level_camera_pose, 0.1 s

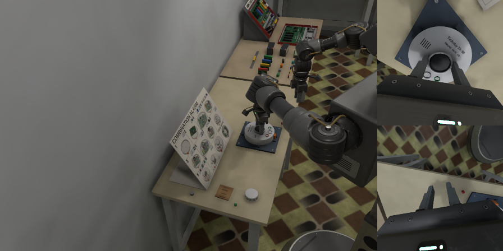R 489 1120 1475, 0 100 0, 4 0 -100, 30. L 261 1167 1303, 0 100 0, -11 0 99, 57. Base. Camera 1227, -6 65 76, 100 9 0
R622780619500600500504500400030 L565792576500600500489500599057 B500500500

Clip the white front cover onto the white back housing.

L565792576500600500489500599048
